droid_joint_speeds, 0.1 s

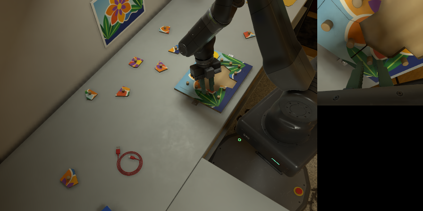R joints 74 44 106 16 48 22, 130 -314 41, 12 33 -94, -95 32 0, 25. Torso joints 467. Base. Camera 653 114 937, -30 -47 -83, -77 63 -8

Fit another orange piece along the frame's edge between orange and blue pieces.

[0.17, -0.13, -0.04, -0.25, 0.22, -0.29, 0.78, -0.001, 0.000, 0.000, 0.00]
